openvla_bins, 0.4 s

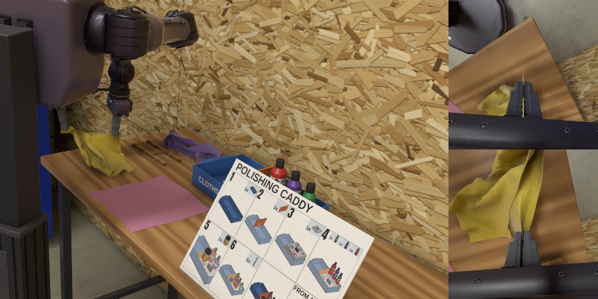R -365 -59 1989, -17 92 35, -41 -39 82, 2. L -518 -78 1936, 10 91 39, -4 -39 92, 2. Base. Camera 846, 8 -92 -39

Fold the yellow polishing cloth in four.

148 102 106 123 172 150 2 129 107 124 129 120 129 2 128 128 128
